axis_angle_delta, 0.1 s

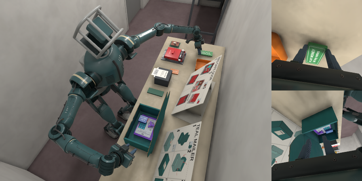R 497 -336 975, 0 66 -75, -100 0 0, 35. L 455 726 825, 36 11 -93, -30 95 -1, 55. Base. Camera 716 -503 1833, -39 45 -80, 81 58 -6

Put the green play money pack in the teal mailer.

right position: 0.0 0.0 0.0; rotation: 0.78 0.09 -0.62 0.2
left position: 0.0 0.0 4.3; rotation: 0.00 -0.99 0.17 0.1; gripper: 4.5
